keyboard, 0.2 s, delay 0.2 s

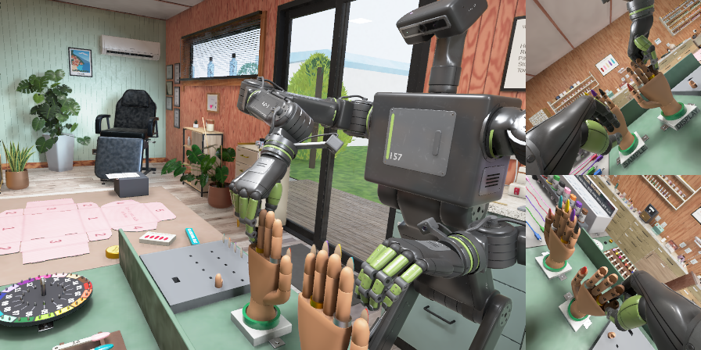R 4 233 580, -3 100 -2, -60 -3 -80, 1, tips 15 37 123, 16 60 125, 7 45 63, -10 43 56, -22 42 51. L 175 278 466, -63 75 -20, 71 66 24, 8, tips 15 -36 124, 21 -58 125, 4 -58 125, -12 -58 122, -28 -60 109. Camera 1218, 1 21 98, 100 -6 0

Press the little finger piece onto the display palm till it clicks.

R> w1 z10 thumb 0 -7 0 index 0 5 0 middle 1 0 2 ring 0 -1 2 little 0 -1 1 L> x1
